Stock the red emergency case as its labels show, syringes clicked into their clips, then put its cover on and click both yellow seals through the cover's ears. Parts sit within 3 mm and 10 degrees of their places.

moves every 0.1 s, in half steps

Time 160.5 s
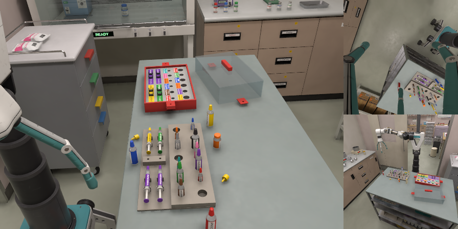C535 R447584315500600500496500600175t500404700i583548700m417548700e357523303

R497498502
R497496502t500506500i495497500m505497500
Rt500512500i490494500m510494500
R500494503t500512500i490494500m510494500
Rt500511500i491495500m509495500
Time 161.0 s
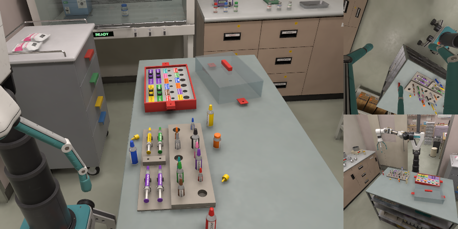C535 R447584315500600500496500600161t500413700i575543700m425543700e357523303

Rt500511500i490495500m510495500
Rt500511500i491495500m509495500
Rt500511500i491495500m509495500
Rt500511500i491494500m509494500
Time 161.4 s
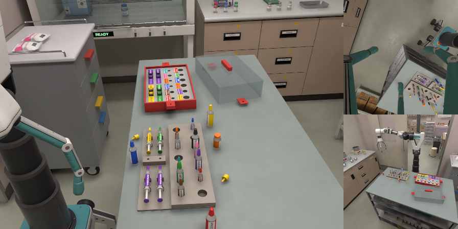C535 R447584315500600500496500600133t500428700i563537700m437537700e357523303

Rt500511500i491494500m509494500
Rt500511500i490494500m510494500
R497496505t500511500i490495500m510495500
R495494507t500511500i490495500m510495500
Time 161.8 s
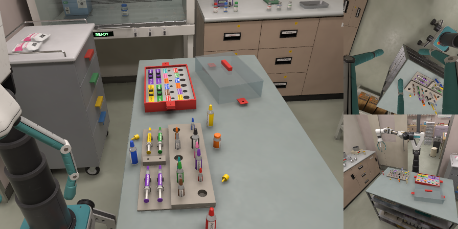C535 R447584315500600500496500600101t500444700i550529700m450529700e357523303

Rt500511500i490494500m510494500
Rt500512500i490494500m510494500
Rt500512500i490494500m510494500
Rt500512500i490494500m510494500
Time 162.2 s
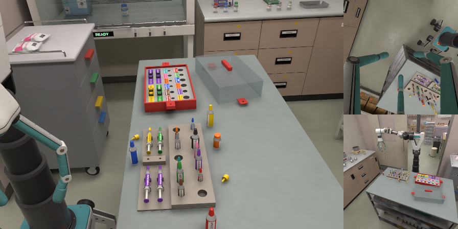C535 R447584315500600500496500600072t500459700i537522700m463522700e357522303

Rt500512500i489494500m511494500
Rt500513500i489494500m511494500
Rt500506500i490494500m510494500
Rt500505500i495497500m505497500
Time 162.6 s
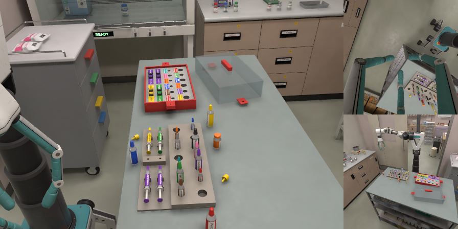C535 R447584315500600500496500600042t500474700i524514700m476514700e357522303

Rt500503499i497498499m503498499
Rt500510498i491495497m509495497 B501505503
Rt500500499i499499500m501499500 B504516510
Rt500497501 B507529518
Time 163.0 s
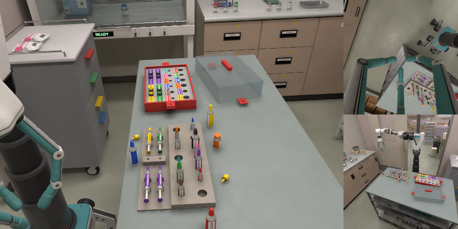C535 R448584316500600500495500600027t500481698i517510698m483510698e359522306

Rt500495501 B510541525
B512551531
B513558536
B514562540
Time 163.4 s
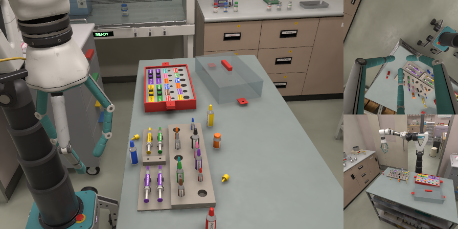C535 R461584341500600500488500599035t500476699i521512700m479512700e375523326

B515564541
R500500497 B515564541
B514561540
B512555537
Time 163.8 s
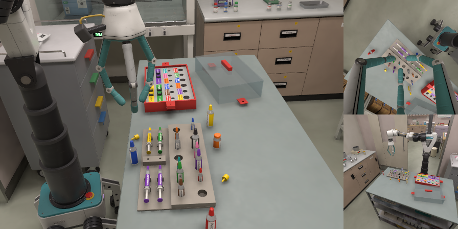C535 R479583388500600500474500597035t500476699i521512700m479512700e394523356

B511548531
B509539525
B507528518
B504516511
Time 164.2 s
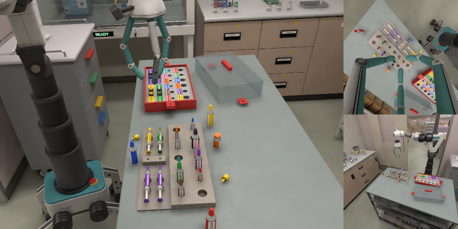C535 R486583413500600500468500595035t500476699i521512700m479512700e403522376

hold
hold
hold
hold
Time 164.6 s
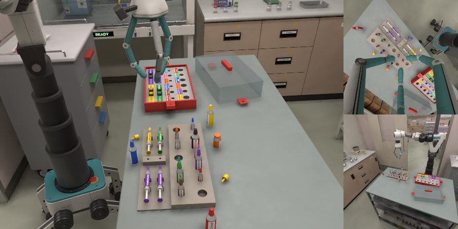C535 R488584415500600500467500594035t500476699i521512700m479512700e404522377

hold
hold
hold
hold
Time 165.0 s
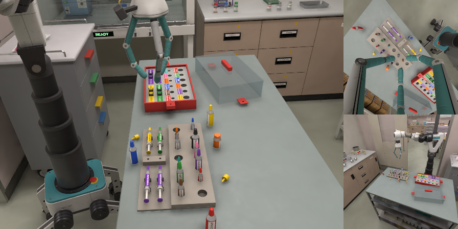C535 R487584415500600500467500594035t500476699i521512700m479512700e404523377

hold
hold
hold
R500498500
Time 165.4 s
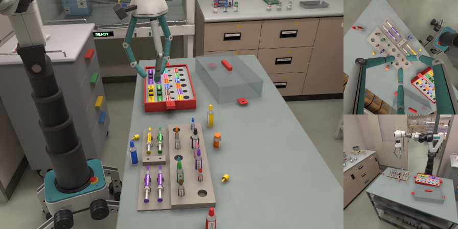C535 R487584416500600500466500594035t500476699i521512700m479512700e404523377

R506500498500500497500
R515502493499500493500
R526504487499500488500
R539506482498498484500
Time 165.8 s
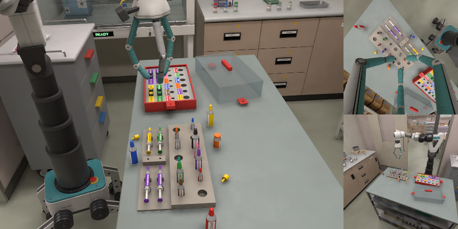C535 R489584415502600500466501594035t500476699i521512700m479512700e404522377

R551508475497498480500
R564510465496496475500e499510498
R574510458492494471500e499510498
R582510449490492467500e498514497
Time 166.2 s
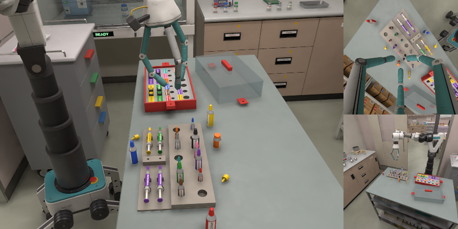C535 R501586408516599498465508593035t500476699i521512700m479512700e404524377

R588508441487490464500e499510498
R594506432482486461500e496510498
R599502425478482459500e496510498
R600496419473478455500e496512498
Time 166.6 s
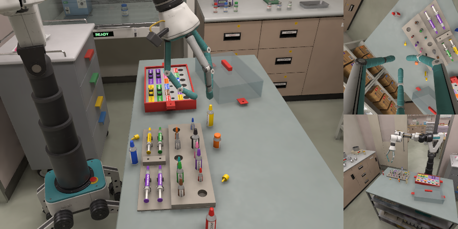C535 R519588396537593491461524589035t500476699i521512700m479512700e404526377

R598492418467474455500e492516496
R595488418460468455500e492514496
R590484424454462457500e492516496
R584482432449456458500e492518496
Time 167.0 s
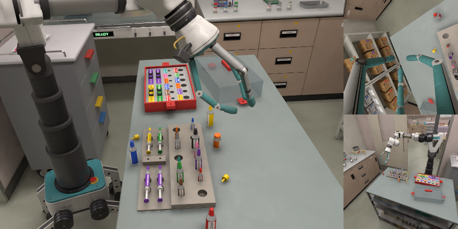C535 R538586381561577481456552573035t500476699i521512700m479512700e403528376

R575486446446450461500e492520496
R561488465446446464500e490514497
R545494483451444467500e488514497
R526500500459444471500e482514496
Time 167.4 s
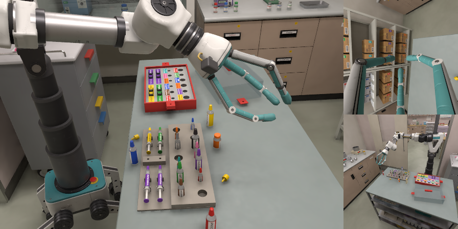C535 R552583373581556483453579538035t500476699i521512700m479512700e402531376

R508504514473444473500
R489506521487448474500
R473502524503452478500
R459492525517456479500
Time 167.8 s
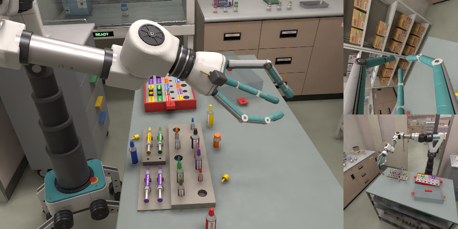C535 R552583377590542504457589514035t500476699i521512700m479512700e396533375

R447480526530460479500e465510497
R438466528535460480500e465516497
R436458535535458483500e470520498
R437456549530452489500e489518499
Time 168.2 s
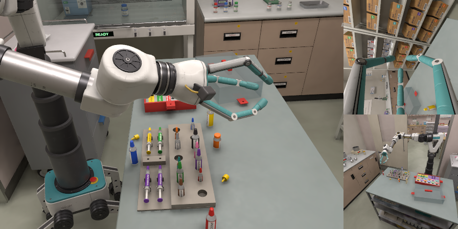C535 R543578384591528532464591521035t500476699i521512700m479512700e389535374

R445468566519444498500e517520499
R458488576503442510500e540520499
R474514574489448521500e562518502
R486536560479456532500e571514503
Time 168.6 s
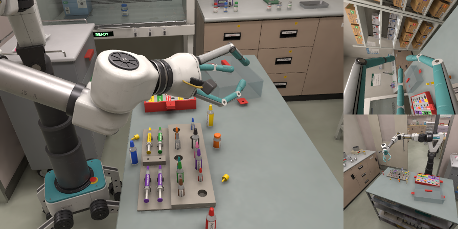C535 R534575397575529559456589514035t500476699i521512700m479512700e392537374

R492554542473466537500e579514507
R494562522470474539500e581512510
R494570502466484542500e574510510
R493572485465492543500e574510513
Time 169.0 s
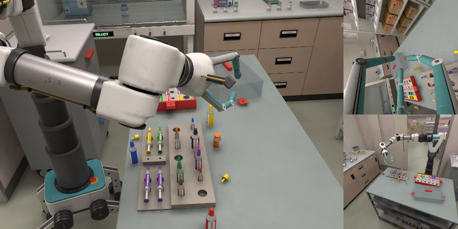C535 R532587402555554564436577491035t500476699i521512700m479512700e403539375

R491570469465498546500e571508516
R490566455465504546500e571506516
R487562444465510546500e566504517
R486556437465516543500e562506517
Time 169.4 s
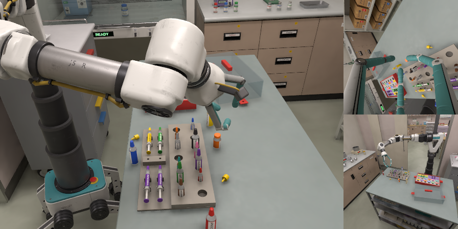C535 R530601394538578550419554478035t500476699i521512700m479512700e413540378

R484548434465518540500
R483542432466522537500
R481534431467524536500
R480526432469524532500
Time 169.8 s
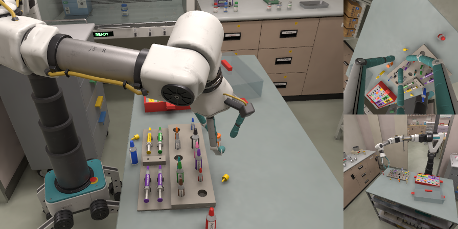C535 R526611380523593530406529481035t500476699i521512700m479512700e421540380

R478518436472524529500
R478514443474524525500
R479508448477524523500
R480504455479522519500
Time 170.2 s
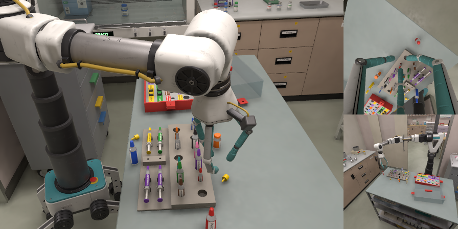C535 R522614368510599513401511492035t500476699i521512700m479512700e427541382

R482502461482520516500
R483500468484516512500
R486498475487512510500
R486498483491510507500
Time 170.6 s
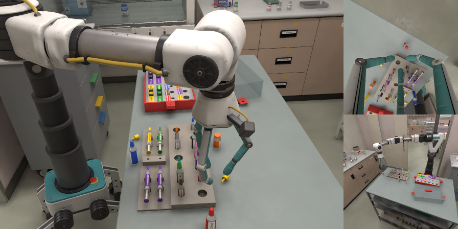C535 R519615361503600503400502502035t500476699i521512700m479512700e430541384

R490496490494506505500
hold
R496496501
hold
hold
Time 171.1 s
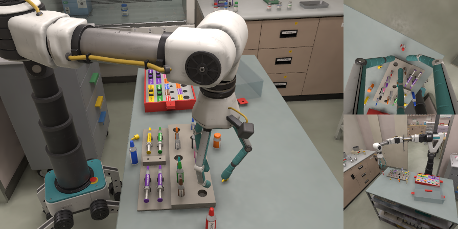C535 R518615359500600500400500505035t500476699i521512700m479512700e431541384

hold
hold
R495496504
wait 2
R493516498
R494536492498502501500
R494562482
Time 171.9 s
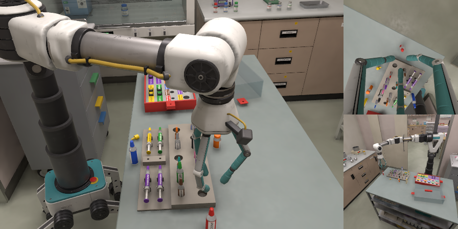C535 R518619358500600500400500505035t500476699i521512700m479512700e431541384

R494574479
R495574484500500500500
R494560489
R496534498
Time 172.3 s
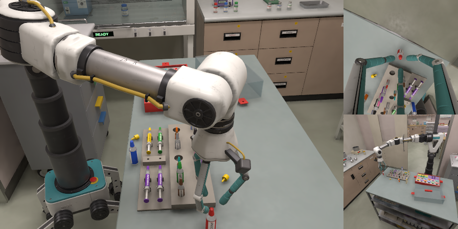C535 R518631355499600500400499505035t500476699i521512700m479512700e433544385

hold
R495502504
hold
hold
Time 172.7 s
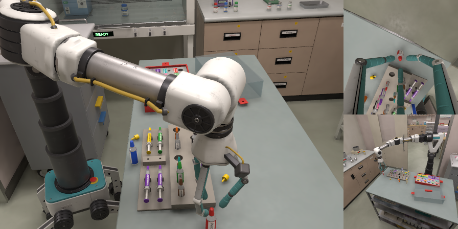C535 R518633355499600500400499505035t500476699i521512700m479512700e433544386

R497510502
R498524501502500499500
R498544501
R498552501
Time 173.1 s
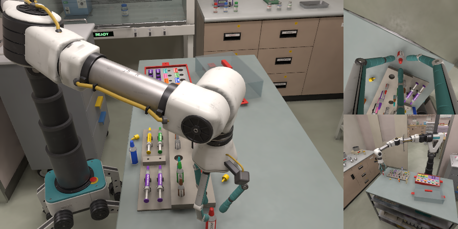C535 R518638355500600500400500505035t500476699i521512700m479512700e434546386

R497550502
R495542504
R495524504
hold
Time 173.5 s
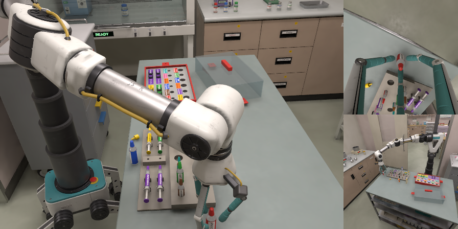C535 R518645355500600500400500505035t500476699i521512700m479512700e436548387

hold
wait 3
Rt500505500i495498500m505498500
hold
Rt500505500i495498500m505498500
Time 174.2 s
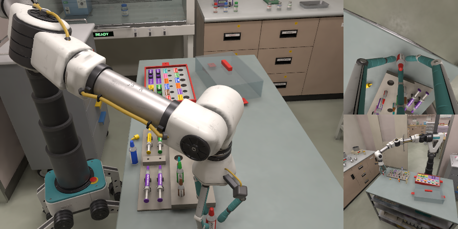C535 R518645355500600500400500505027t500480699i517510700m483510700e436548387

Rt500505500i496497500m504497500
Ri496497500m504497500
Rt500505500i496497500m504497500
Rt500502499i497498499m503498499
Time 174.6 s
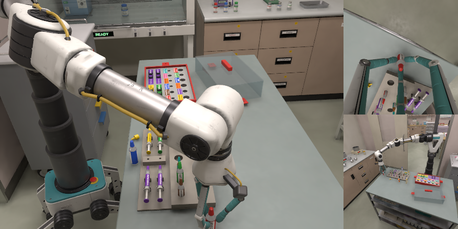C535 R518645355500600500400500505020t500484700i514509700m486508700e436548387

Rt500507497i491494496m509495496
Rt500511496i485491494m515492494
Rt500513496i484490494m516491494
R495484504t500512496i484491494m515491494
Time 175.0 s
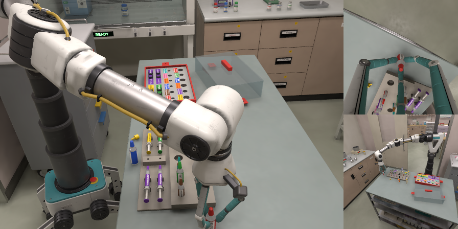C535 R518645355500600500400500505018t500485699i513508700m487508699e436548387

R495464504
R497434502
R497404502
R495382507
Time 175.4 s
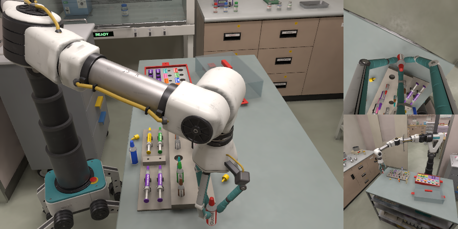C535 R518634355500600500400500505018t500485699i513508700m487508699e434546386

R495370514
R492386539
R492420577
R491456611
